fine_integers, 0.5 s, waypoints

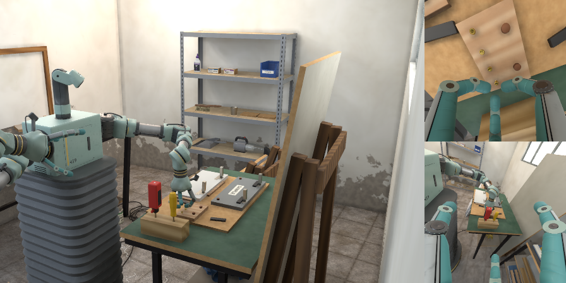R 375 -302 462, 19 94 -29, 95 -25 -17, 142, tips 0 -82 147, 71 41 147, -71 41 147. L 475 212 59, 3 1 -100, 98 18 3, 19, tips 0 19 132, 14 -8 132, -14 -8 132. Base. Camera 1343 -1160 859, -44 85 -29, 88 47 1
37459,-30166,46188,-16696,-11336,-10712,14210,0,-8184,14667,7072,4081,14673,-7071,4081,14673,47472,21159,5879,19977,24021,398,1898,0,1939,13182,1441,-830,13152,-1417,-836,13170,0,0,0

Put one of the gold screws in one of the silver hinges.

37436,-30134,46202,-16709,-11356,-10711,14210,0,-8180,14669,7068,4079,14675,-7068,4079,14675,47480,20661,4725,20008,24250,17,1966,0,1783,13305,1528,-876,13259,-1571,-914,13275,10,-18,-5
